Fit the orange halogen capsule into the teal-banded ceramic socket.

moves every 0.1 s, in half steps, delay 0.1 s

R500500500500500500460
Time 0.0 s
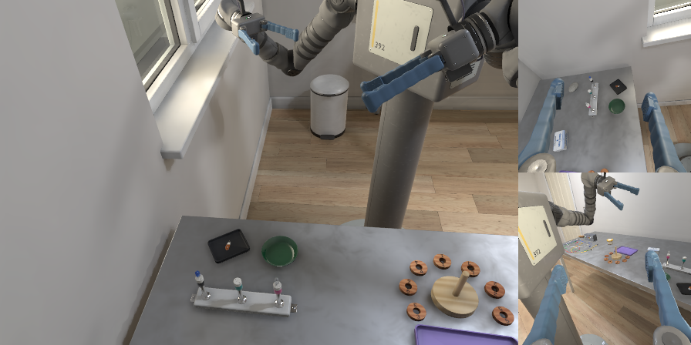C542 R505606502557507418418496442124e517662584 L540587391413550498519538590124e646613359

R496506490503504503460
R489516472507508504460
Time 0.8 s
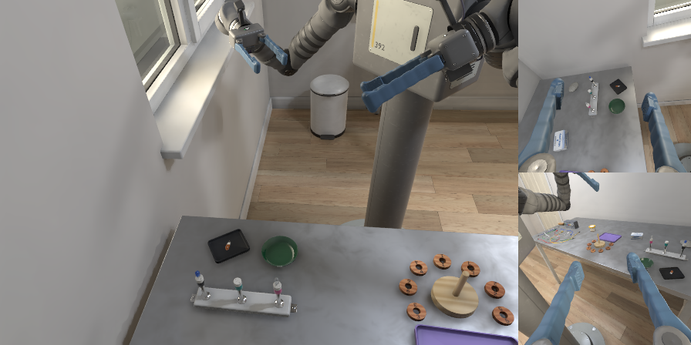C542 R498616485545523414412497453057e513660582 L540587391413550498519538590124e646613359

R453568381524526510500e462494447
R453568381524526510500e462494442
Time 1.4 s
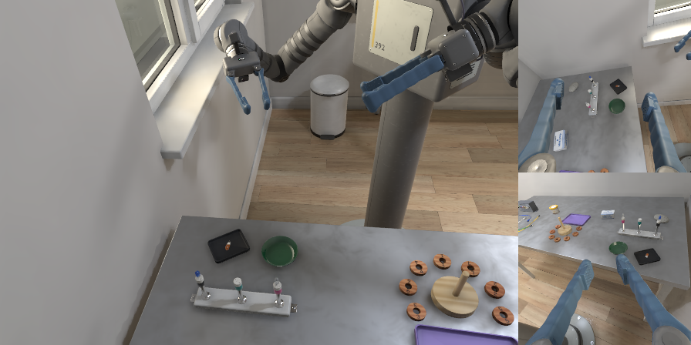C542 R487632456526543414404499471037e504659568 L540587391413550497519538590124e646613359

R453566381525526506500e467486409
R452568382527526505500e470484404
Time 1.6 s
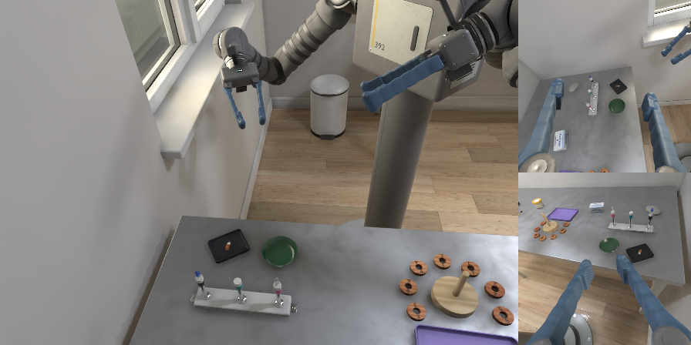C542 R483638446519550416403499477037e501658561 L540587391413550497519538590124e646613359

R452566382525526503500e474482399
R455566382525526503500e468470402
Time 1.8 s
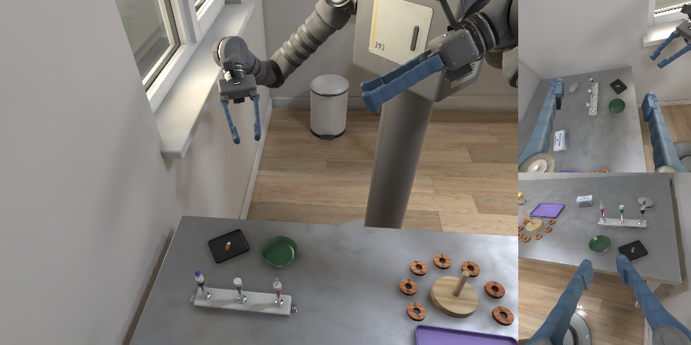C542 R480643437513556418401499484037e498656554 L540587391413550497519538590124e646613359

R456566381525526503500e459452409
R455566382527526502500e450432415
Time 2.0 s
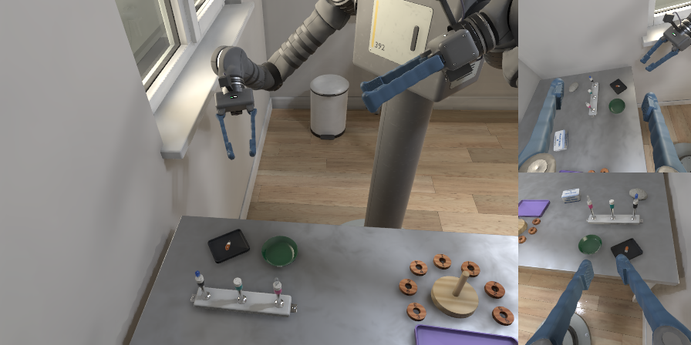C542 R476648427507562422400500490037e496655546 L540587391413550497519538590124e646613359

R453568384527526502500e449420410
R453568384525526500500e454414402
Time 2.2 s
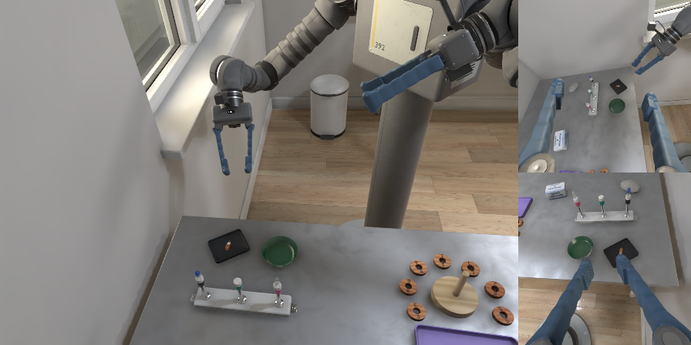C542 R473654417502568427400500497037e492650539 L540587391413550497519538590124e646613359

R454574388525526500500e467412395
R457580393525526497500e480412388
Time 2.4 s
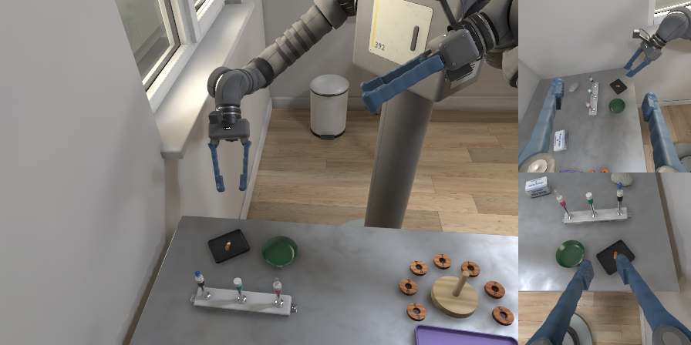C542 R469660408498573432400500504037e488643531 L540587391413550497519538590124e646613359

R464588409525526497500e493422390
R470594429525526497500e510438395
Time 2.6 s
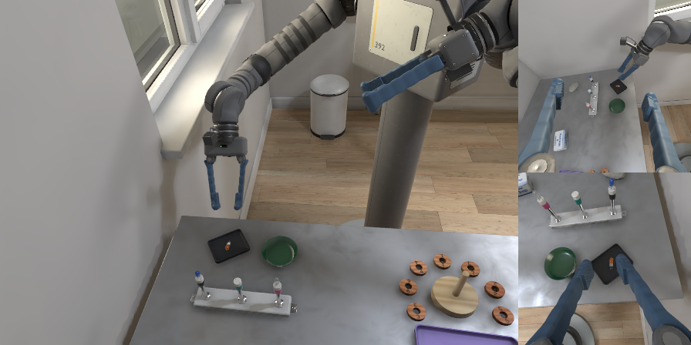C542 R466666399494578438401501511037e486636522 L540587391413550497519538590124e646613359

R479592450523524497500e519456411
R486582469520522497500e522470428
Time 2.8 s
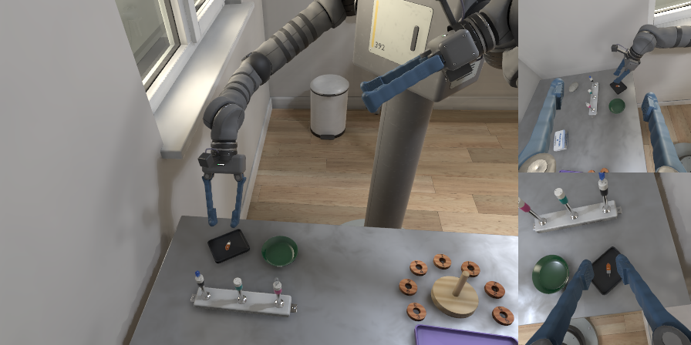C542 R463674393491582444402501517037e486630513 L540587391413550497519538590124e646613359

R492562480514516497500e517480449
R494540489
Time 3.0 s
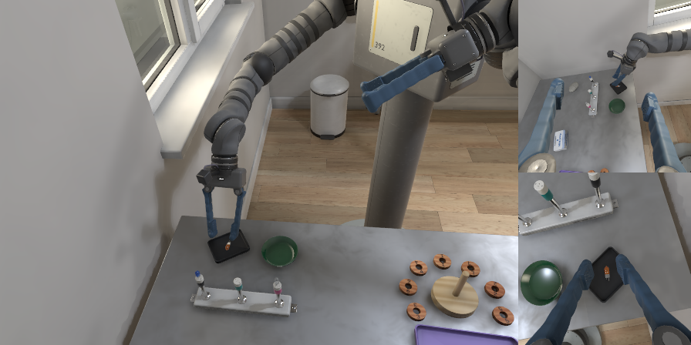C542 R462681391488585449403500523037e488627507 L540587391413550498519538590124e646613359

R497522494
hold
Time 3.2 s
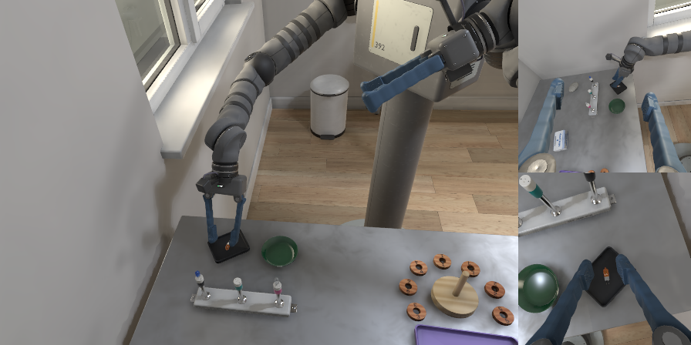C542 R462684390488587452403500526037e489626503 L540587390413550498519538590124e646613359

R500504500
hold
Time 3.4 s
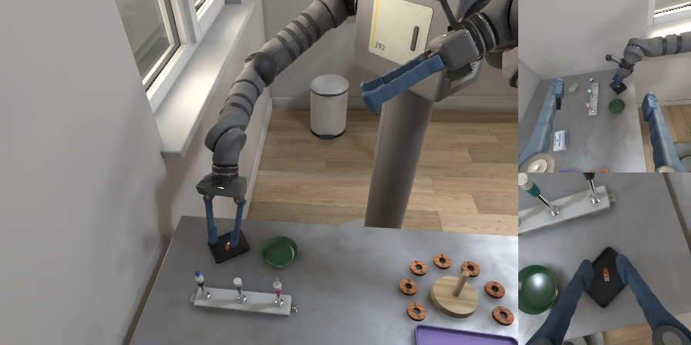C542 R462684390488587452403500526037e490626503 L540587391413550498519538590124e646613359

hold
hold
R501508499500500500476
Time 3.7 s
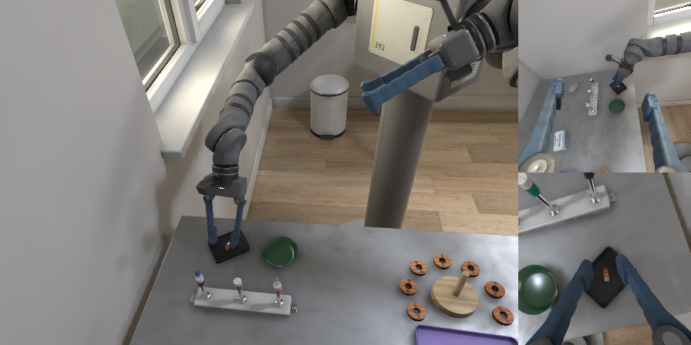C542 R462685390487587452403500526037e490626503 L540587391413550498519538590124e646613359

R503516497
R503522497
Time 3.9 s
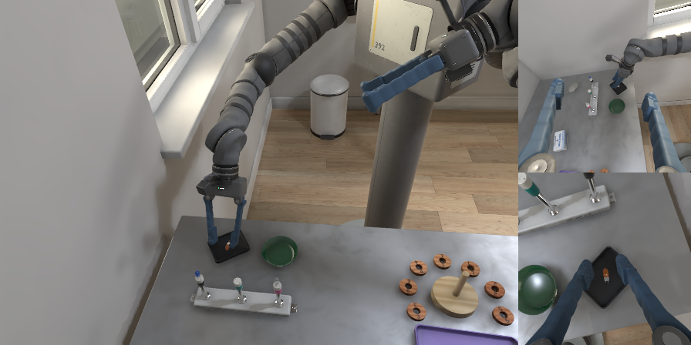C542 R462685390487587452403500526037e490626503 L540587391413550498519538590124e646613359

R503524497
R501526499
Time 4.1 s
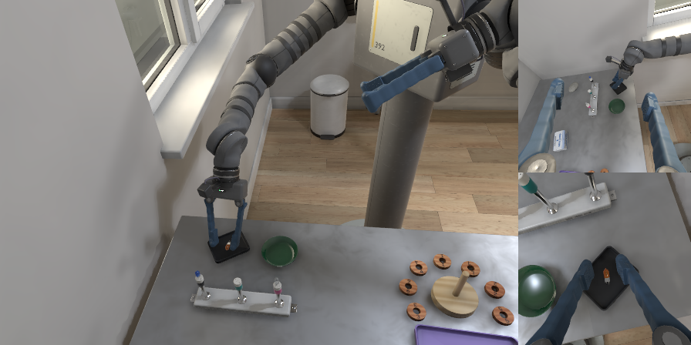C542 R462687390487587452403500526030e490627502 L540587391413550498519538590124e646613359

R501526499
R499524499
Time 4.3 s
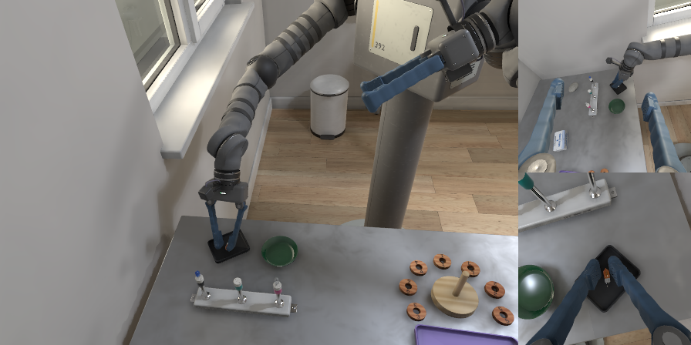C542 R462689389488587452403500526013e491628502 L540587391413550498519538590124e646613359

R500520500
R500516500
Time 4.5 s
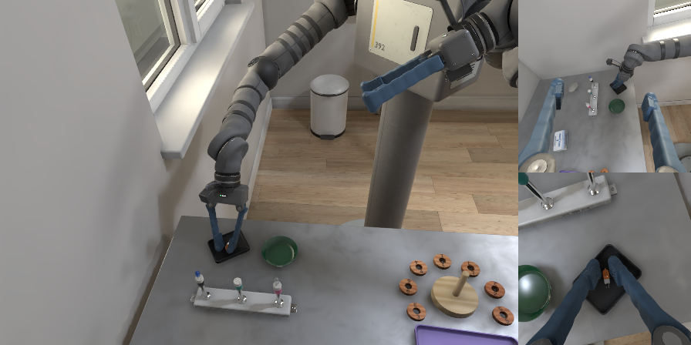C542 R462691389487587452403500526013e492629502 L540587391413550498519538590124e646613359

R500514500
hold
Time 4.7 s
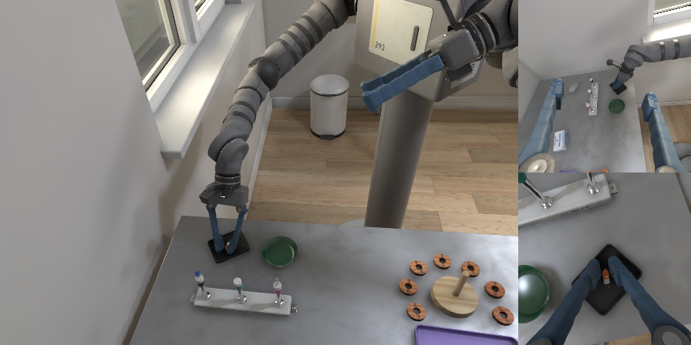C542 R462692389487587451403500526013e492629502 L540587391413550498519538590124e646613359

hold
R500512500500500500493
R500512500500500500493
R500512500500500500493
hold
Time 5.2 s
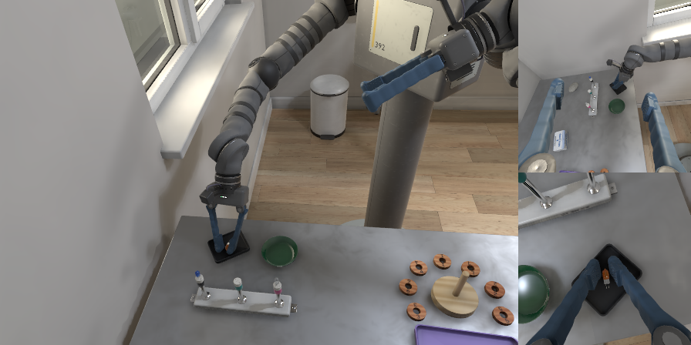C542 R462692389487586451403500526013e492629502 L540587391413550498519538590124e646613359

R501512501500500500491
hold
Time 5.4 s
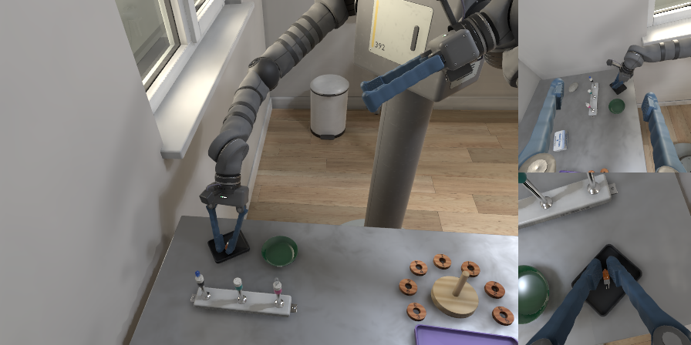C542 R462692389487586451403500526008e492629502 L540587391413550498519538590124e646613359

R501508501
R501500501
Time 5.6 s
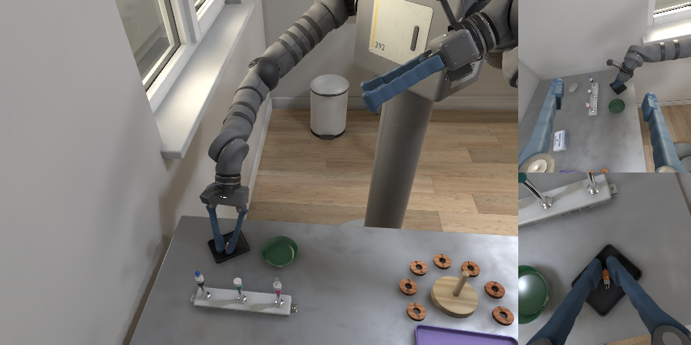C542 R462692389487586451403500526007e492630502 L540587391413550498519538590124e646613359

R501488501
R501474501
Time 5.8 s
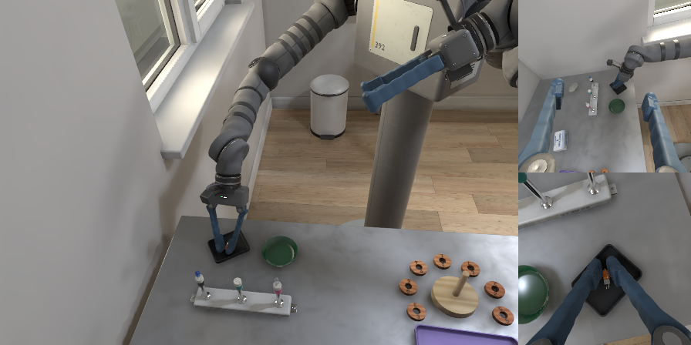C542 R462692389487586451403500526007e492630502 L540587391413550498519538590124e646613359

R500460500
R500458500
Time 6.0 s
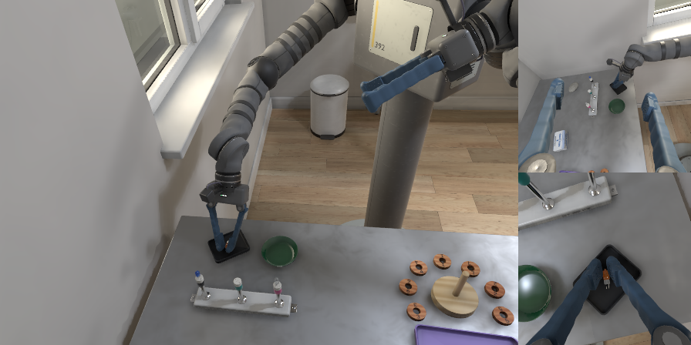C542 R462690389487586451403500526007e491629502 L540587391413550498519538590124e646613359

R499466501
hold
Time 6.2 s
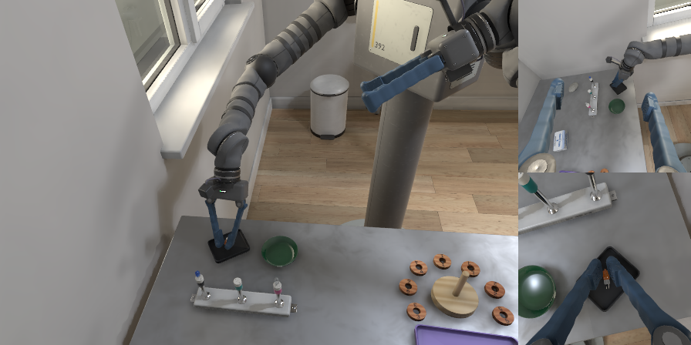C542 R462686389487586451403500526007e490627502 L540587391413550498519538590124e646613359

R499492501
hold
